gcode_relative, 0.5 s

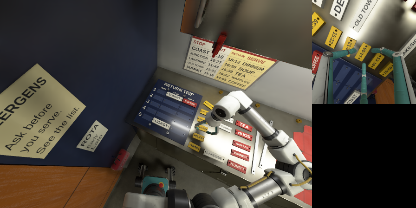R 472 -270 38, 0 0 -100, -96 29 0, 56, tips 0 -35 200, 30 17 200, -30 17 199. Base. Camera 214 -2 820, 45 5 -89, 10 -99 -1

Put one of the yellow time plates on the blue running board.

G91 G1 X-2.5 Y1.2 Z-21.2 A0.0 B0.0 C0.0 S56.8
